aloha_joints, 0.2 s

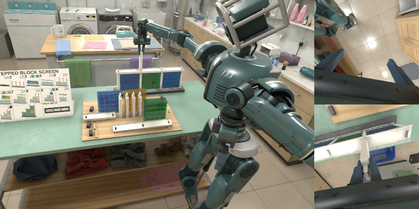R joints 65 90 -54 53 -103 93 -130, 295 -765 317, 0 -14 -99, 100 3 0, 15. L joints 123 89 -95 144 -65 106 -156, 238 302 373, 0 -1 -100, 57 82 -1, 110. Torso joints 483. Base. Camera 588 738 855, -24 -81 -53, -97 24 7
[2.153, 1.548, -1.651, 2.510, -1.143, 1.843, -2.721, 1.00, 1.141, 1.566, -0.950, 0.920, -1.800, 1.630, -2.269, 0.14, 0.483, 0.000, 0.000, 0.000]

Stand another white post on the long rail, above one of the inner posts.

[2.153, 1.547, -1.651, 2.510, -1.142, 1.843, -2.720, 1.00, 1.138, 1.565, -0.953, 0.917, -1.796, 1.626, -2.270, 0.00, 0.483, 0.000, 0.000, 0.000]
